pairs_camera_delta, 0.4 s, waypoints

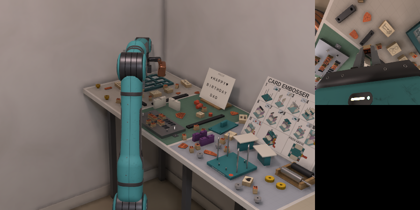R -77 -103 2644, -1 91 42, -1 -42 91, 19. Camera 1904, 0 -91 -41

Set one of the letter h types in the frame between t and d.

position x=+42 y=+56 z=-123 rotation rx=-0.7 ry=+30.9 rz=+13.9 grip=-19
